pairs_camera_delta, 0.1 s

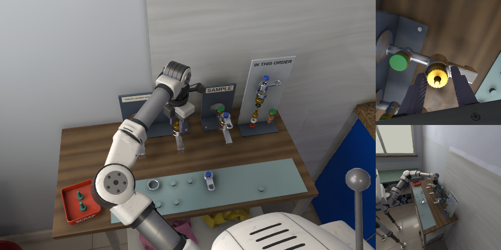R -35 -1 1066, -2 64 77, 68 57 -46, 37. Base. Camera 924, 3 -64 -76

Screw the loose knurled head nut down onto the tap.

position x=+0 y=+0 z=+0 rotation rx=-0.1 ry=-3.4 rz=-4.3 grip=-37
